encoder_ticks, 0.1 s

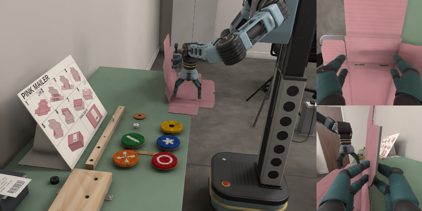R joints 21 10 -7 51 108 -85 -17, 501 -72 871, 13 99 7, 99 -12 -5, 0, tips 19 -4 129, 19 8 130, -19 6 130, -19 -7 131. L joints 54 48 -85 108 60 -77 -116, 396 167 803, 0 -1 -100, 100 2 0, 104, tips 19 60 131, 19 -60 131, -19 -60 131, -19 60 131. Torso joints 735. Base. Camera 358 1616 1432, 11 -89 -44, -99 -14 3
2284,2160,1969,2626,3282,1077,1858,0,19,-4,129,19,8,130,-19,6,130,-19,-7,131,2664,2590,1079,3281,2727,1174,730,104,19,60,131,19,-60,131,-19,-60,131,-19,60,131,735,0,0,2048

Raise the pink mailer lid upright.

2276,2167,1963,2650,3268,1090,1869,0,19,15,118,19,-29,102,-19,-30,99,-19,32,96,2652,2712,1091,3295,2760,1223,634,104,19,60,131,19,-60,131,-19,-60,131,-19,60,132,735,0,0,2048
